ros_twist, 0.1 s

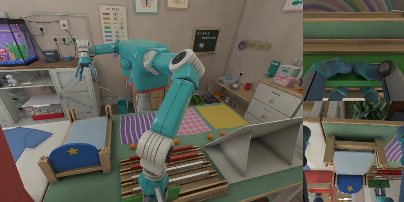R 396 7 226, 7 55 -83, -62 67 40, 126, tips 0 -73 123, 72 0 123, 0 72 123, -72 0 123. L 277 755 78, 0 -1 -100, 83 56 0, 7, tips 0 10 122, 12 0 122, 0 -10 123, -10 0 122. Base. Camera 386 953 546, -38 -78 -50, -91 42 3

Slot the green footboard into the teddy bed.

right_twist: {linear: {x: 0.000, y: 0.000, z: 0.000}, angular: {x: 0.00, y: 0.00, z: 0.00}}
right_gripper: {position: 0.126}
right_thumb: {thumb_x: 0.000, thumb_y: 0.000, thumb_z: 0.000}
right_index: {index_x: 0.000, index_y: 0.000, index_z: 0.000}
right_middle: {middle_x: 0.000, middle_y: 0.000, middle_z: 0.000}
right_ring: {ring_x: 0.000, ring_y: 0.000, ring_z: 0.000}
left_twist: {linear: {x: 0.002, y: -0.001, z: 0.086}, angular: {x: 0.00, y: 0.00, z: 0.00}}
left_gripper: {position: 0.000}
left_thumb: {thumb_x: 0.000, thumb_y: 0.000, thumb_z: 0.000}
left_index: {index_x: 0.000, index_y: 0.000, index_z: 0.000}
left_middle: {middle_x: 0.000, middle_y: 0.000, middle_z: 0.000}
left_ring: {ring_x: 0.000, ring_y: 0.000, ring_z: 0.000}
cmd_vel: {linear: {x: 0.000, y: 0.000}, angular: {z: 0.00}}
